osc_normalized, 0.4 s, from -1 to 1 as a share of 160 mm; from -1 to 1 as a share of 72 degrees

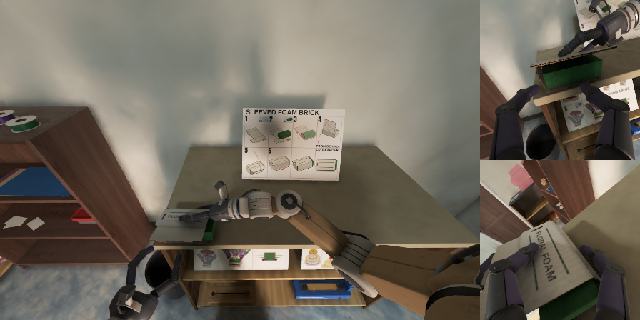R 483 -14 55, 49 77 -41, 56 -64 -52, 67, tips 0 -43 146, 0 41 146. L 382 82 49, 84 -52 -17, -54 -83 -13, 66, tips 0 42 146, 0 -41 147. Base. Camera 101 -31 549, 73 -29 -62, -36 -93 0

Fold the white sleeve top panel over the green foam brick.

[0.000, -0.006, 0.000, 0.000, 0.000, 0.000, 0.17, 0.000, 0.000, 0.000, 0.000, 0.000, 0.000, -0.122, -0.160, 0.232, -0.075, 0.051, 0.112, -0.05, 0.000, 0.000, 0.000, 0.000, 0.000, 0.000, 0.000, 0.000, 0.000]
